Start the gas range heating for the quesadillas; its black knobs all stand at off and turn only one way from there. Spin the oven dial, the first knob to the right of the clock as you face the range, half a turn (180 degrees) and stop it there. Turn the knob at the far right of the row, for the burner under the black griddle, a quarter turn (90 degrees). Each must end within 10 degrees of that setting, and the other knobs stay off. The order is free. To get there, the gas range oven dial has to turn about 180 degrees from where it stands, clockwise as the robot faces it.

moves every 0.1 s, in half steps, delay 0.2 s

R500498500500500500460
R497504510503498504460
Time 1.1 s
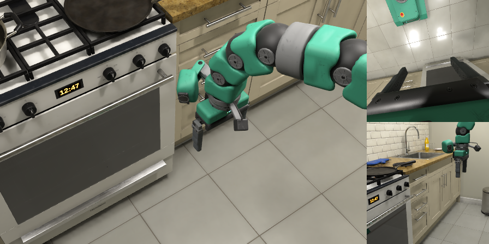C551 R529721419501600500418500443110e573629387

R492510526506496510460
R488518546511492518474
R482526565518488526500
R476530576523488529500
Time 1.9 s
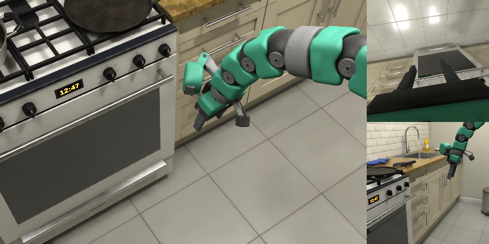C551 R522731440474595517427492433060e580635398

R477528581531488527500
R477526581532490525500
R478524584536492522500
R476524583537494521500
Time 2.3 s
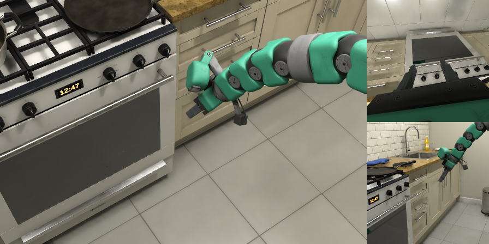C551 R517737457456584532434494425060e583643407

R479526582538494519500
R480526580538496519500
R482524581539496517500
R482522581540498515500
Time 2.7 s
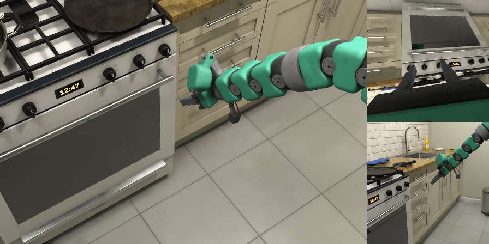C551 R512744474444567549437505422060e580654415

R483524580541500514500
R481520579541500512500
R484522578541502512500
R484520574541502509500
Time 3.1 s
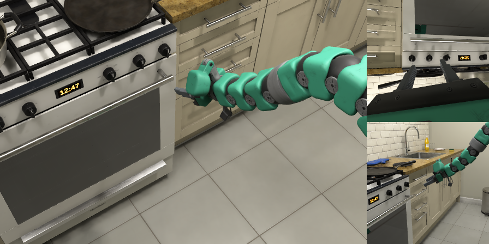C551 R508750491439547564437520425060e571670421

R487524573542504507500
R484520574542506507500
R485520572540506506500
R488518567538508505500
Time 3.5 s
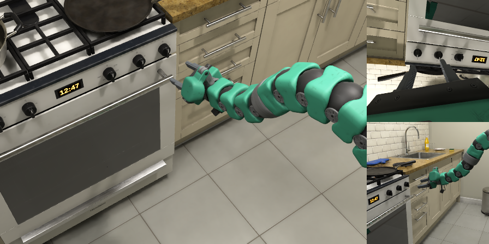C551 R505755507438524575434536434060e564689428

R492514560535508504500
R494512540526506503500
R498504529519504504500
R498500515511502501500
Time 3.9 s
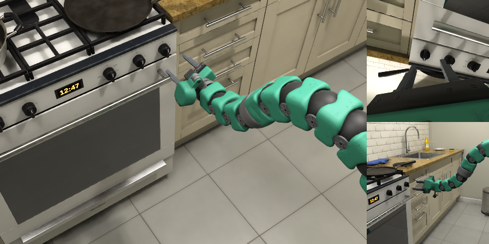C551 R502759519442505581430548447060e562707435

hold
R500498500
hold
hold
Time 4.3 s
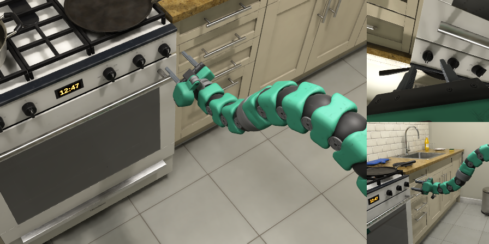C551 R502759521443501582429550450060e562710437

hold
R501496498
R501494498
hold
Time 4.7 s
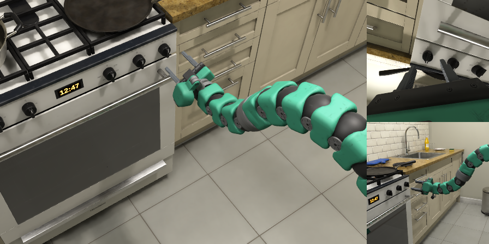C551 R502759521443501582429550450060e562710437

hold
hold
R493498512
R483498527
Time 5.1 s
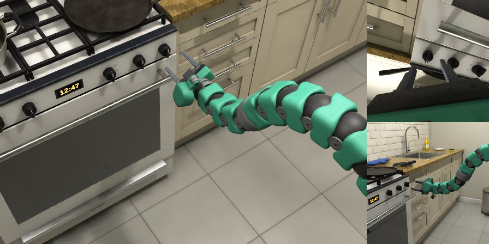C551 R502759521443501582429550450060e562710437

R473500544
R466498552
R468498549
R476498535
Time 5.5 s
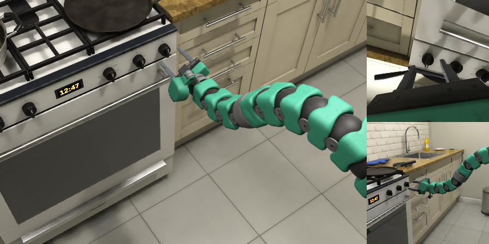C551 R497760529443501582429550450060e561716441

R484494521502498501500
R490492510
R495494504
R498498499
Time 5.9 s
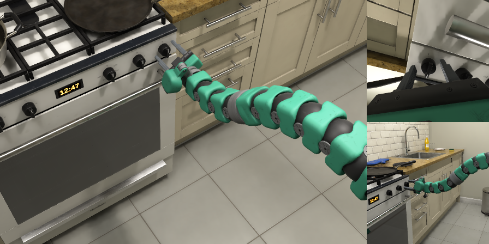C551 R493760535442500582429550450060e560721444

hold
hold
R501496498500500500460
R501496498500500500460
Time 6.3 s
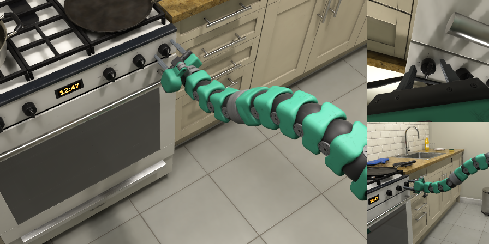C551 R493760535442500582429550450060e560721445

R501496498500500500460
R500498500500500500460
R502496501500500500490
R502496501500500500490
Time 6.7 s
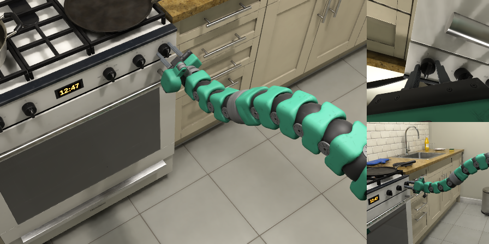C551 R493760535442500582429550450037e560721444

R502496501498500503490
R502496501486500520500
R502496501470500541500
R502496501455500564500
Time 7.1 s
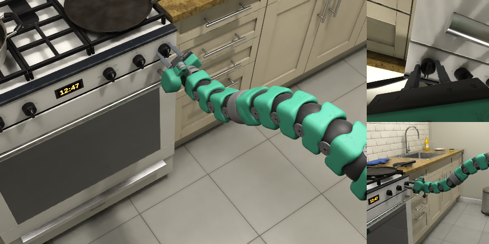C551 R493760535442500582427545448037e560721444

R502496501443500580500
R502496501439500587500
R502496501437500591500
R502496501439500592500e527526506
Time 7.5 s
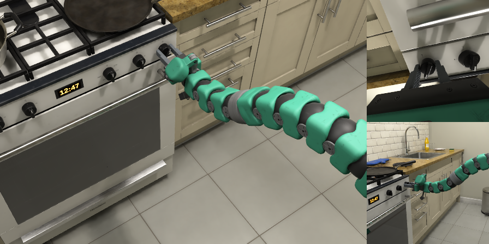C551 R493760535442501582420482443037e562722445

R502498501441500588500
R502498501453500572500
R502498501467500550500
R502496501483498527500
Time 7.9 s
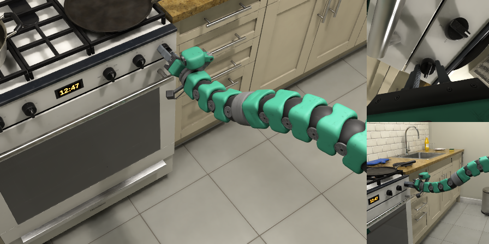C551 R492760535443501582449422465037e567726445

R502496501494500510500
R502496501501500503500
hold
hold
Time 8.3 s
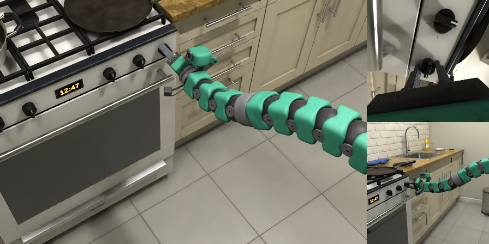C551 R492760535442501582459413472037e568728445

R502496501502500501524
hold
hold
hold
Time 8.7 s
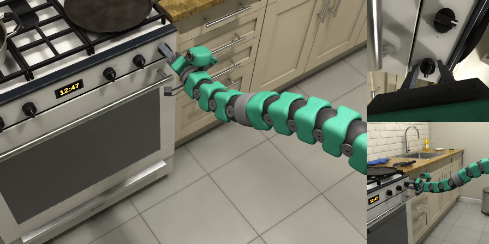C551 R493760535442500582459413471061e569728446

R501496498501500498500
R505496491504500493500
R512496484509500489500
R519498470515500478500
